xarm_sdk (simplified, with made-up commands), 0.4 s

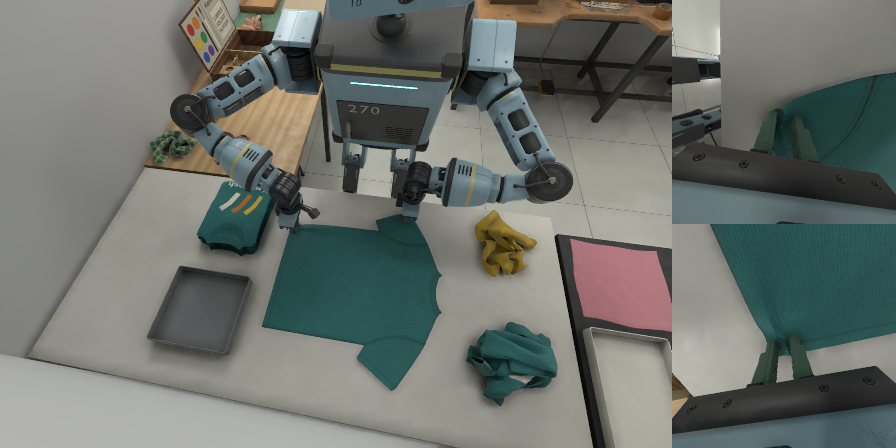R 378 -233 814, 1 -1 -100, 100 -1 1, 18. L 282 125 814, 0 -1 -100, 100 0 0, 21. Base. Camera 888 30 1741, -50 -12 -86, -18 98 -3
right.set_servo_cartesian([377.5, -233.3, 814.4, 179.2, 0.3, 89.2])
right.set_gripper_position(138)
left.set_servo_cartesian([281.7, 124.7, 814.3, -179.9, 0.7, 89.9])
left.set_gripper_position(164)
base.move(0.0, 0.0, 0.0)

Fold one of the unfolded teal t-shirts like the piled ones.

right.set_servo_cartesian([382.3, -234.0, 811.3, 179.7, 0.4, 89.2])
right.set_gripper_position(81)
left.set_servo_cartesian([288.4, 125.3, 811.2, -179.4, 0.4, 89.9])
left.set_gripper_position(94)
base.move(0.0, 0.1, 0.0)
